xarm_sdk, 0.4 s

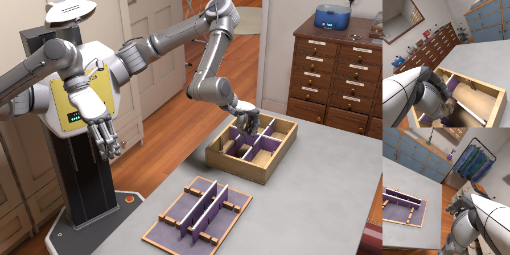R 550 -119 309, 0 0 -100, 100 0 0, 104, tips 9 -10 133, 25 112 135, 7 113 135, -11 113 131. L 584 381 131, 3 4 -100, -10 -99 -4, 13, tips 16 -36 134, 25 -66 136, 7 -65 135, -12 -66 131. Base. Camera 1366 -417 893, -68 49 -55, 60 80 -3
right.set_servo_cartesian([549.8, -118.6, 308.9, -179.9, 0.1, 90.0])
right.set_gripper_position(850)
right.move_thumb(8.8, -10.0, 133.1)
right.move_index(24.9, 112.2, 134.9)
right.move_middle(6.5, 112.7, 135.3)
right.move_ring(-11.4, 113.1, 131.3)
left.set_servo_cartesian([584.1, 381.3, 130.5, -177.5, -1.5, -5.6])
left.set_gripper_position(110)
left.move_thumb(16.1, -35.6, 134.5)
left.move_index(25.2, -65.6, 135.7)
left.move_middle(6.5, -64.8, 134.8)
left.move_ring(-11.7, -65.8, 131.4)
base.move(0.0, 0.0, 0.0)

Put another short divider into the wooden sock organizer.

right.set_servo_cartesian([549.7, -118.5, 308.9, -179.9, 0.1, 90.0])
left.set_servo_cartesian([636.8, 276.0, 130.2, -177.7, -1.0, -31.8])
left.set_gripper_position(108)
left.move_thumb(15.7, -35.2, 134.1)
left.move_index(25.2, -66.2, 135.6)
left.move_middle(6.5, -64.2, 134.9)
left.move_ring(-11.7, -66.0, 131.5)
